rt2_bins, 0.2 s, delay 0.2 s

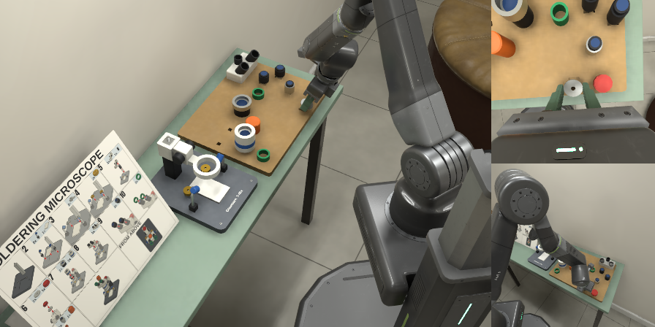R 509 176 34, 19 28 -94, 80 -60 -1, 37. Base. Camera -688 505 1236, 63 -8 -77, -13 -99 -1

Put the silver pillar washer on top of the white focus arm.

0 115 158 139 122 132 128 191 128 128 128
